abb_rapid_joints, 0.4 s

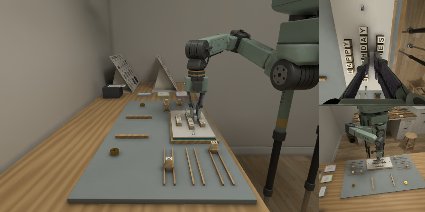R joints 94 107 -81 135 -71 84 144, 530 -130 74, 0 0 -100, -98 21 0, 12. Torso joints 616. Base. Camera 811 582 340, -18 -94 -30, -98 19 -2
MoveAbsJ [93.6,107.3,-81.1,134.8,-71.4,84.0,143.9], vmax, fine, tool0;
g_MoveTo 11.6;
Set_torso [616.0];
Set_base [0.0,0.0,0.0];

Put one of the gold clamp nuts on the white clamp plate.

MoveAbsJ [93.6,107.3,-81.2,134.9,-71.5,83.9,143.9], vmax, fine, tool0;
g_MoveTo 21.8;
Set_base [-0.2,0.1,0.0];
